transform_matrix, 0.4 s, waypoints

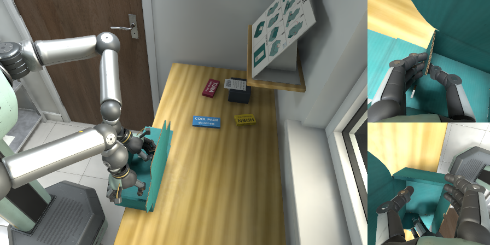R 587 6 914, 3 -2 -100, -94 -34 -2, 64, tips 0 -42 145, 23 40 147, 0 40 146, -23 40 147. L 597 224 846, 63 11 -77, 34 -93 14, 0, tips 0 1 142, 23 -10 145, 0 -15 146, -23 -19 146. Base. Camera 888 -352 1810, -17 63 -76, 96 27 1
right matrix: 0.340 -0.940 0.028 0.587 -0.940 -0.341 -0.024 0.006 0.032 -0.019 -0.999 0.914; gripper: 0.064; thumb: 0.000 -0.042 0.145; index: 0.023 0.040 0.147; middle: 0.000 0.040 0.146; ring: -0.023 0.040 0.147
left matrix: 0.696 0.337 0.634 0.597 0.347 -0.931 0.114 0.224 0.629 0.140 -0.765 0.846; gripper: 0.000; thumb: 0.000 0.001 0.142; index: 0.023 -0.010 0.145; middle: 0.000 -0.015 0.146; ring: -0.023 -0.019 0.146
base: 0.000 0.000 0.000

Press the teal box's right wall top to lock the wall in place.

right matrix: 0.098 -0.995 -0.004 0.593 -0.995 -0.098 -0.009 0.006 0.008 0.004 -1.000 0.913; thumb: 0.000 -0.041 0.145; index: 0.023 0.041 0.147; ring: -0.023 0.041 0.147
left matrix: 0.696 0.338 0.634 0.597 0.350 -0.930 0.112 0.224 0.627 0.144 -0.765 0.845; thumb: 0.000 -0.018 0.129; index: 0.023 0.001 0.140; middle: 0.000 -0.002 0.140; ring: -0.023 -0.011 0.144
base: 0.000 0.001 -0.001
